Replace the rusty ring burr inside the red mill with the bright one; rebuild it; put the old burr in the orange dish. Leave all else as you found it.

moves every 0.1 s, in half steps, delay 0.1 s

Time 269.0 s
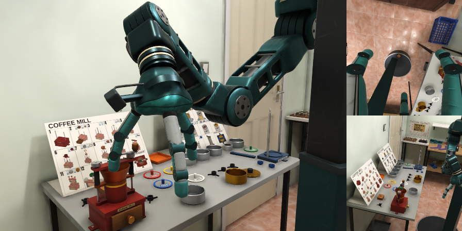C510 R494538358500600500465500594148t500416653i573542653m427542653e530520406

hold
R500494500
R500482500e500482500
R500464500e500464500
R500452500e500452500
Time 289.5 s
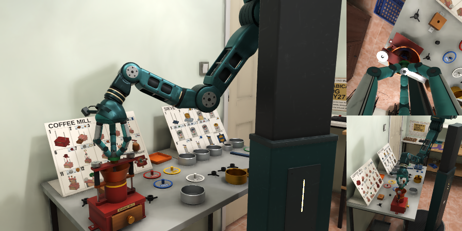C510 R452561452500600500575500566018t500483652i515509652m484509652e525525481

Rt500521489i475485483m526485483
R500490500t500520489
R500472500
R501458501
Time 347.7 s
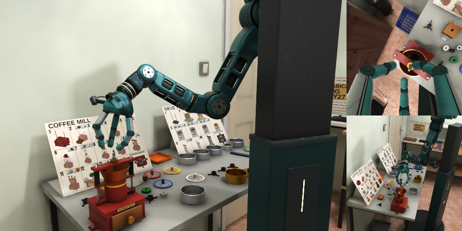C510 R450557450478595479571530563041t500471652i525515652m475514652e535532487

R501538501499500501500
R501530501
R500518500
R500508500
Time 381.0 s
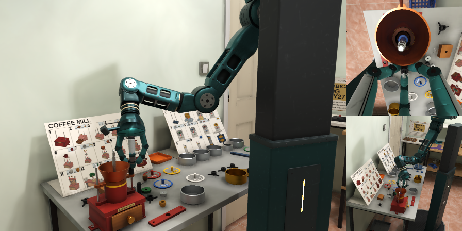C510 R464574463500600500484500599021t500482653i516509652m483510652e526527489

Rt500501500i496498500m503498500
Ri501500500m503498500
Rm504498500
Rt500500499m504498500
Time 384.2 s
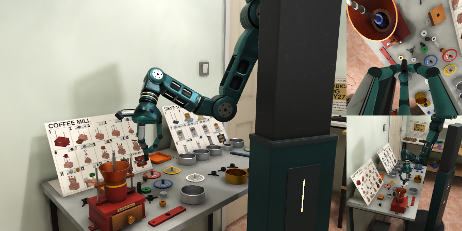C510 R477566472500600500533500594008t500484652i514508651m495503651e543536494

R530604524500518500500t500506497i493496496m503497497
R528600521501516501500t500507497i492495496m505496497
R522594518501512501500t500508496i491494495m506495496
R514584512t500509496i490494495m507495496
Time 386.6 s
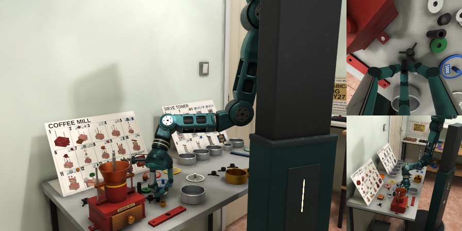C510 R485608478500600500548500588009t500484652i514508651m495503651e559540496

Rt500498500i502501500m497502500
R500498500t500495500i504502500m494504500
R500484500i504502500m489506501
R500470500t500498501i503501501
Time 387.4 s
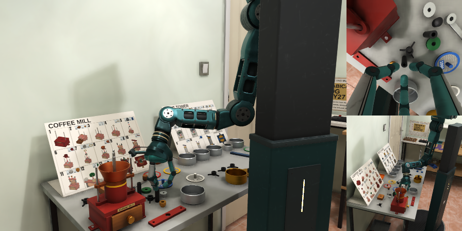C510 R485601478500600500548500588026t500479653i519511652m482510652e559540496

hold
hold
R499482499t500495499i504502500m495503500
R499462499t500489499i509505500m490505500
R496434496500498500500t500484500i513508500m486508500
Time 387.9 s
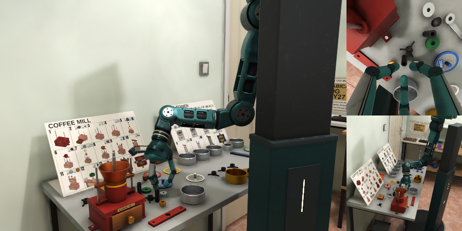C510 R485599478500600500548500588028t500478653i519511652m481511652e559540496

R492416491t500482500i516509500m484509500
R486400488500496500500t500482500i516509500m484509500
R483394488t500482500i517510500m484509500
R483392488t500482500i517510500m483510500
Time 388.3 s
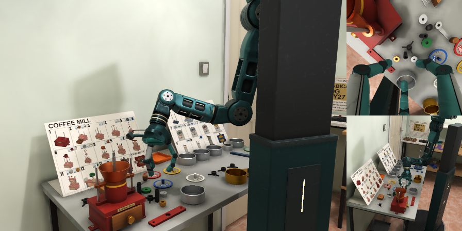C510 R484586477500600500547500588061t500460653i533519653m467519652e556540495

R481396485500496500500t500485500i515509500m485509500
R465410472500492500500t500490500
R447430456500490497500
R431452441500490497500
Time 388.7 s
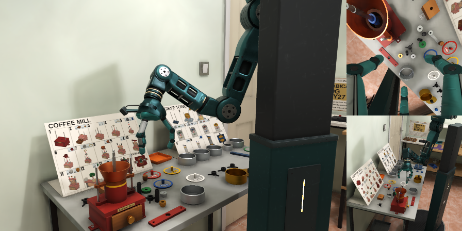C510 R479562473499600500543500590106t500438653i553531653m447531653e544536494

R420468435500488500500
R416480431500488500500
R418490434500490500500
R434510444499492501500
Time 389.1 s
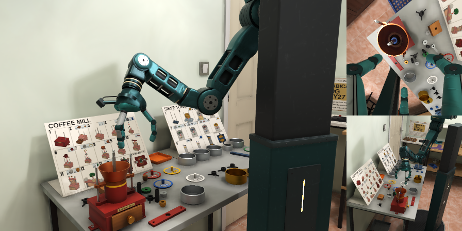C510 R463554460501600500536499593110t500437653i555532653m445532653e526527487

R452530460499494501500
R474546481
R489554494
R500556500
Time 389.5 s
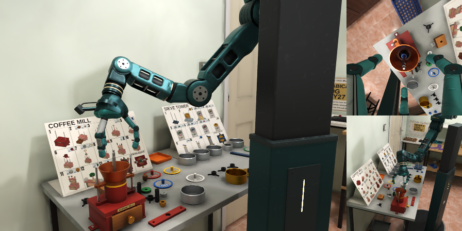C510 R452559452501600500532499595110t500437653i555532653m445532653e518520483

R503554500
R501546501
R501538501
R500530500
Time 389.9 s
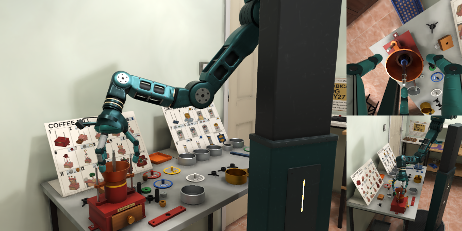C510 R452569452501600500532500595110t500437653i555532653m445532653e520522483

R500522500
R500512500
hold
hold
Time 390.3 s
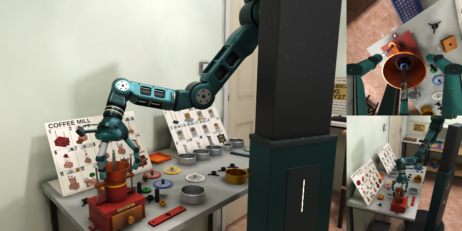C510 R452575452501600500532500595110t500437653i555532653m445532653e521523484

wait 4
Rt500507500i496498500m505497500
Rt500512500i491495500m510494500
Ri490494500
Rt500500499i498499500m502499500
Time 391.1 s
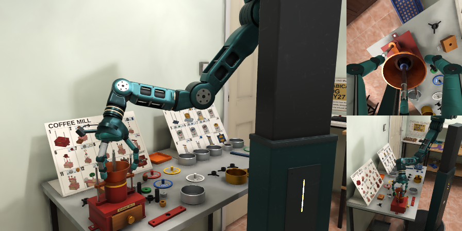C510 R452575452501600500532500595101t500442653i552530653m449529652e521523484

Rt500502500i495497500m505497500
Rt500507499i490495499m510494499
R501490501t500509500m511494499
R500474500t500511499i488493498m513493498
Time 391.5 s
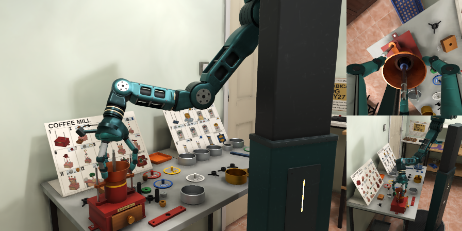C510 R452575452501600500532500595087t500448652i545526653m455526652e521523484

R500452500
R500436500t500509499i490494499m511494499
R500428500t500507499i492496499m509495499
R500428500t500505500i494497500m506496500
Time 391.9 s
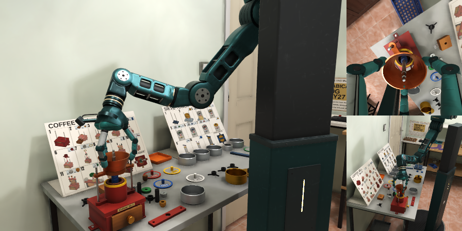C510 R452565452500600500532500595086t500449652i545526652m455526652e520522483

R500432500t500503500i496498500m505497500
R500434500i497498500m504498500
R501442504500500500500t500505500i494497500m507496500
R504456510t500508500i490495499m511494499
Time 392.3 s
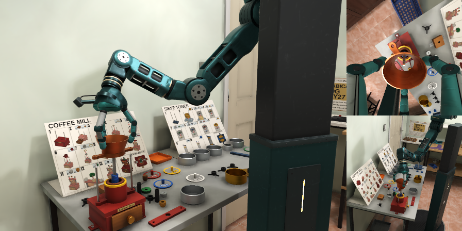C510 R452551452500600500532500595088t500448652i545526653m455526653e517519483

R508470523500502500500t500510499i488494498m513493498
R512484539500504500500t500509499m512494498
R518494554500506500500t500507499i491495499m510495499
R524500566500508500500t500505499i493497499m507496499
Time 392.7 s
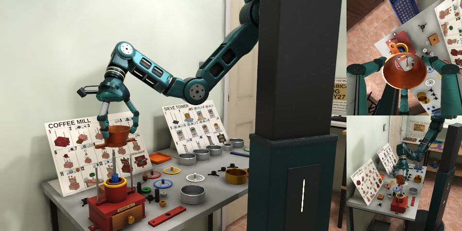C510 R454546457500600500534500594086t500449652i545526652m456526653e516519484

R526504571500508500500t500504500i495498500m506497500
R528512570500508500500t500503500i496499500m504498500
R531518570501508499500i496499500
R535526575501510499500t500505500i493497500m508496499
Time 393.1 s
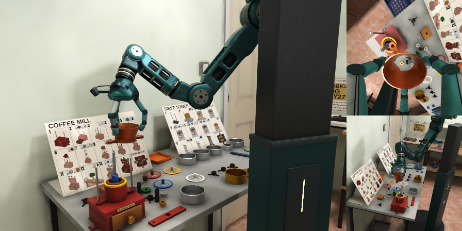C510 R459547472500600500539501592088t500448652i545526653m455526653e521524491

R539532582500512500500t500509499i489495499m512494498
R544538588500514500500i488494498m513494498
R550540591501514499500i489495498m511495498
R553540591501514499500t500506500i492496499m509496499
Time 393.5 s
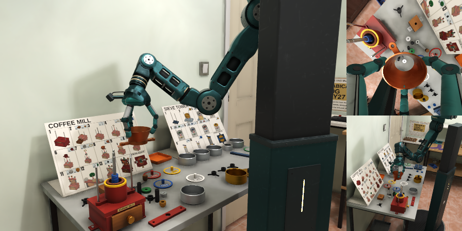C510 R467555489500600500547501588086t500449652i545526652m456526652e531530499

R557540589500516500500t500504500i494498500m507497500
R560540587500518500500t500503500i496499500m505498500
R563540584501518499500t500503500i496499500m504499500
R564540582501518499500t500504500i494498500m507498500
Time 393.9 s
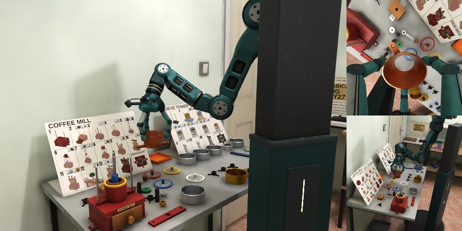C510 R480563507500600499557501582087t500448652i545526653m455526653e544536504

R566540581501520499500t500506499i491496499m509496499
R569542578501522499500t500508499i489495499m512495498
R571542576501522499500i489495499m512495498
R574542573501524499500t500506500i491497499m509496499
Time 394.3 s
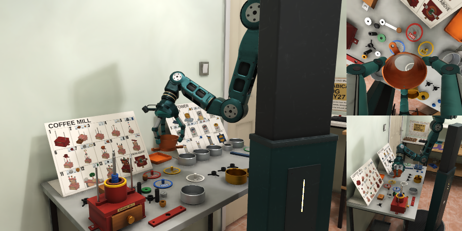C510 R492571522500600499567500574086t500449652i545526653m455526653e556539505

R574540570501524501500t500504500i493498500m507498500
R577542567501526501500t500503500i495499500m505499500
R579544566501526499500t500502500i496499500m504499500
R582544563501528499500t500503500i494498499m506498499
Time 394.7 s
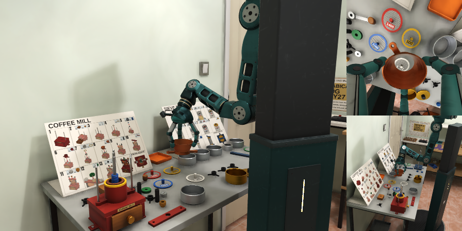C510 R510581538499600499581501559087t500448652i545526653m455526653e567541503

R578548559501526499500t500506500i491497499m509497499
R572552553501524499500t500508499i488496498m512495498
R557558540501518499500i489496499m512496499
R532564522501512499500t500506499i491497499m510497499
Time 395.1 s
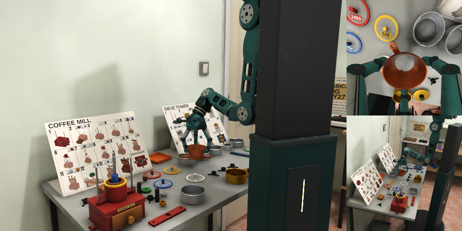C510 R524590549499600499589501545087t500449653i545526652m455526652e571541500

R513560507t500504500i493498500m507498500
R503550500t500502500i495499500m506499500
R500536500t500501500i496500500m505499500
R499526499t500502500i496499500m505499500
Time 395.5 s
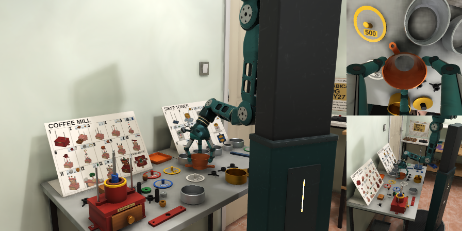C510 R528602552500600500591500541087t500448652i545526653m455526653e572541499

R500516500t500506500i492497499m509497499
R500506500t500509499i488496498m512496498
Rt500509499i487495498m513495498
Rt500507499i490497499m511497499
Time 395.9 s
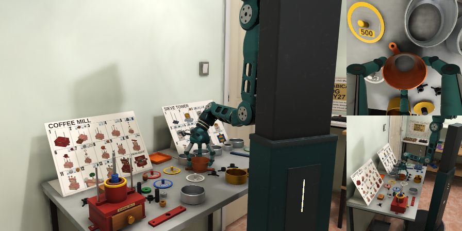C510 R528607552500600500591500541086t500449652i545526652m456526652e572541499

Rt500504500i493498500m508498500
Rt500502500i495499500m506499500
Rt500501500i496500500m505499500
Ri496500500m504499500
Rt500503500i494498500m506498500
Rt500507500i490497499m510497499
Rt500508499i488496498m512496498
R500500500t500504500i494498500m506498500
Rt500499500i501500500m499500500
Rt500498500i502501500m499501500
Rt500497500i502501500m498501500
Rt500497500i502501500m498501500
Rt500497500i503501500m497502500
R500492500t500492500i507504500m493504500
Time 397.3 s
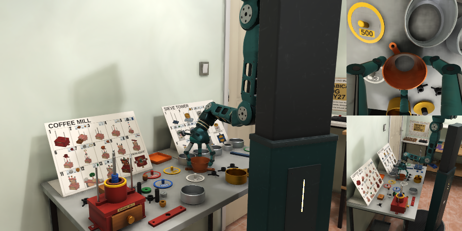C510 R528607552500600500591500541091t500446652i547527653m454527653e572541499

R500478500t500492500i507504500m492504500
R500466500
R500464500t500497500
R501472499
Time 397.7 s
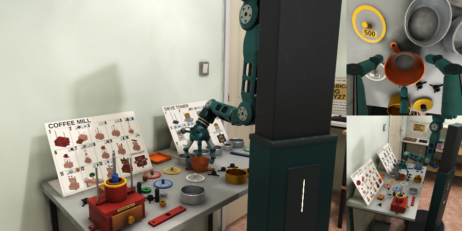C510 R528603552500600500591500541107t500438653i554531653m446531653e572541499

hold
hold
hold
R495486494500496500500t500508500i496497500m504498500
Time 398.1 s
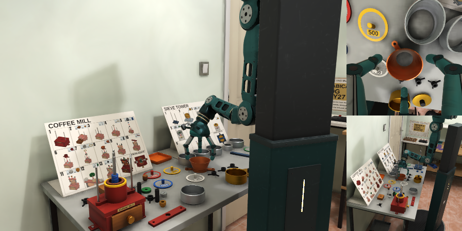C510 R528599552500600500591500541109t500437653i554531653m445532653e572541499

R486470485500494500500t500514500i491495500m509495500
R471462464500486500500i490494500m510494500
R458464444500478500500i490494500m510494500
R447462426500472500500i490494500m510494500
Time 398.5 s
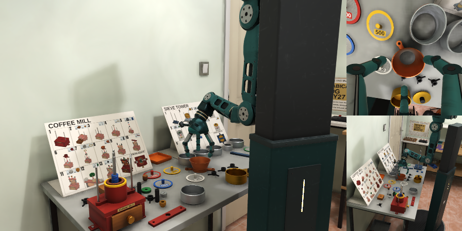C510 R525594548500600500589500545091t500449653i547527653m452528653e572541498

R440458419500470500500t500502500i496498500m509495500
R439456418497468500500t500504500i496497500m504497500
R439456418497468500500t500505500i497498500m503498500
R437458419499468501500t500505500
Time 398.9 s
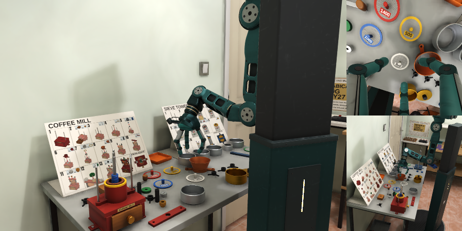C510 R513586532501600501578499563075t500452653i540523653m462522653e572542497

R436458418499470501500t500502499i497498499m504498499
R436456418499472501500t500505499i492496498m508495498
R436456418499474501500t500501500i499500500m500500499
R437456416499476501500m498501500
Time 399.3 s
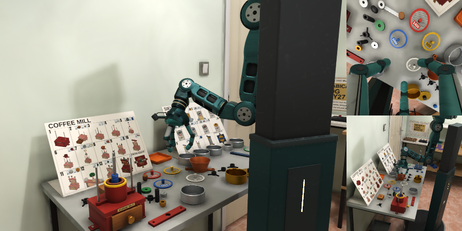C510 R500577515500600501562499578066t500457652i535520652m466520652e566541500

R437456416497478500500
R436456418497480500500
R437458419497482500500
R439458418499484501500
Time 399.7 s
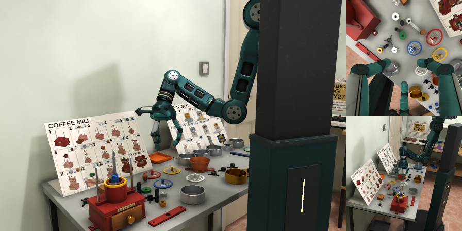C510 R487568498500600500549499587067t500457652i536521653m464521652e554539500

R437456416499486501500
R437458416499488501500
R437460416500490500500
R436466415500490500500
